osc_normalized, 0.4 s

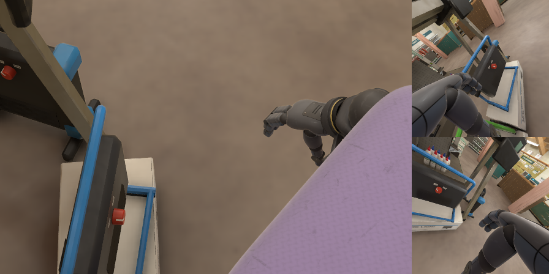R 436 -218 571, -1 0 -100, 100 0 -1, 83, tips 17 -11 104, 26 92 107, 7 92 107. L 390 134 542, 0 0 -100, -100 0 0, 83, tips 17 11 104, 26 -92 107, 7 -92 107. Camera 208 322 1538, 31 -40 -86, -76 -65 2

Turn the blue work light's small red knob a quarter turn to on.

[0.001, 0.005, -0.105, 0.006, 0.022, 0.000, -1.00, 0.000, 0.000, 0.000, 0.000, 0.000, 0.000, 0.000, 0.000, 0.000, 0.000, 0.001, -0.074, 0.000, 0.000, 0.000, -1.00, 0.000, 0.000, 0.000, 0.000, 0.000, 0.000, 0.000, 0.000, 0.000]
